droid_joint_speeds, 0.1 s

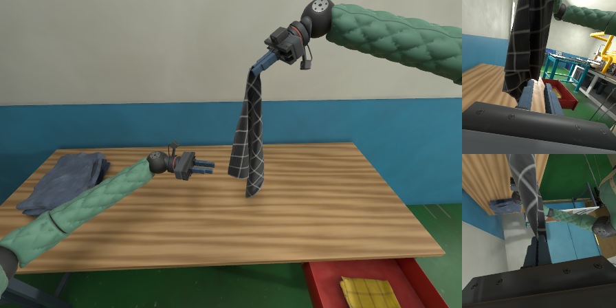R joints 101 48 -88 102 149 -67 117, 713 -68 1426, -31 79 -53, -93 -37 0, 2. L joints 35 46 -49 105 142 -54 -85, 673 77 1084, -15 -99 0, -99 15 0, 22. Torso joints 836. Base. Head 0 40. Camera 150 0 1604, 76 0 -65, 0 -100 0

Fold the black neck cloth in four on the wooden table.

[0.00, 0.00, 0.00, 0.01, 0.00, 0.00, 0.00, 1.00, 0.00, -0.05, 0.01, -0.03, 0.02, -0.07, -0.01, 0.80, 0.000, 0.000, 0.000, 0.00, 0.00, 0.00]
